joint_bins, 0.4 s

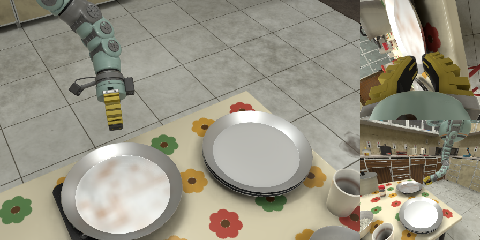R joints -20 -9 4 18 -66 -20 36, 408 -189 69, 45 -74 -50, -26 43 -86, 10. Torso joints 708. Camera 768 -770 726, -23 68 -70, 94 33 1

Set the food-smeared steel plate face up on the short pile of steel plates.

129 132 132 121 127 132 142 26 128
